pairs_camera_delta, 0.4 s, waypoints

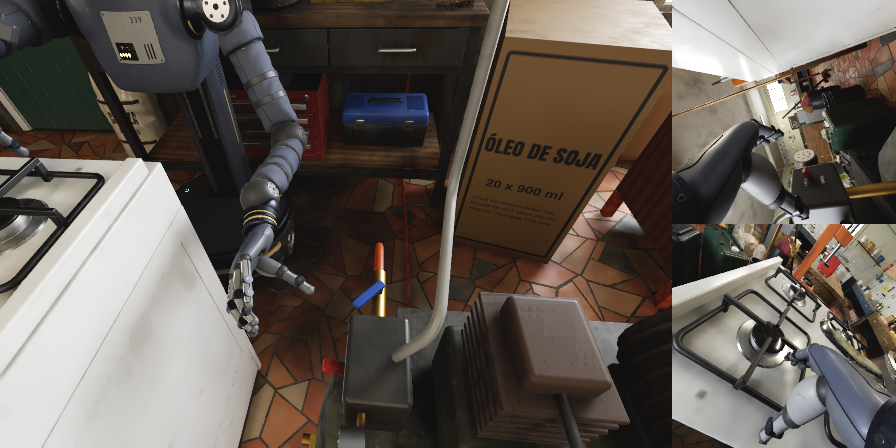R -515 -76 526, 4 68 73, -10 73 -68, 96, tips 15 -12 123, 21 106 124, 4 106 125, -13 107 122, -28 104 102. L -86 129 548, 68 67 -31, 66 -37 65, 96, tips 15 12 123, 21 -104 125, 4 -107 125, -12 -107 122, -28 -104 102. Camera 1229, -4 -68 -73

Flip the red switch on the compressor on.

done
